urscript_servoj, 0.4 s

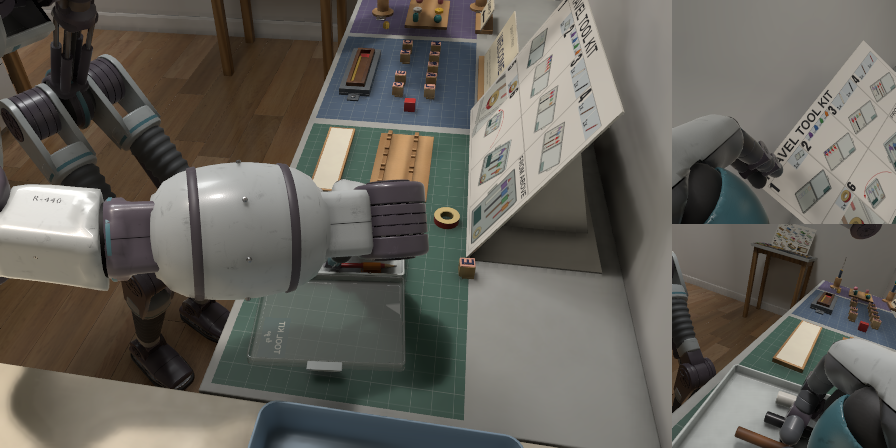R joints 111 35 -90 86 129 -85 -71, 635 -66 10, -34 -6 -94, -53 84 14, 0, tips 24 44 133, 27 69 135, 9 55 82. L joints 87 73 -12 125 80 -104 38, 570 408 368, 0 0 -100, -100 0 0, 119, tips 21 14 152, 30 -130 154, 6 -130 154. Torso joints 348. Camera 1068 -568 643, -48 57 -66, 78 62 -3
servoj([1.9317, 0.6150, -1.5789, 1.5025, 2.2520, -1.4835, -1.2477]) # right
rq_move(255) # right
set_thumb([0.024, 0.044, 0.133]) # right
set_index([0.027, 0.069, 0.135]) # right
set_middle([0.009, 0.055, 0.082]) # right
servoj([1.5158, 1.2730, -0.2059, 2.1847, 1.3922, -1.8158, 0.6669]) # left
rq_move(0) # left
set_thumb([0.021, 0.014, 0.152]) # left
set_index([0.030, -0.130, 0.154]) # left
set_middle([0.006, -0.130, 0.154]) # left
set_torso([0.348])

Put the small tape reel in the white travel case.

servoj([1.9402, 0.6196, -1.5697, 1.5096, 2.2567, -1.4928, -1.2363]) # right
rq_move(234) # right
set_thumb([0.024, 0.035, 0.134]) # right
set_index([0.026, 0.080, 0.135]) # right
set_middle([0.009, 0.055, 0.089]) # right
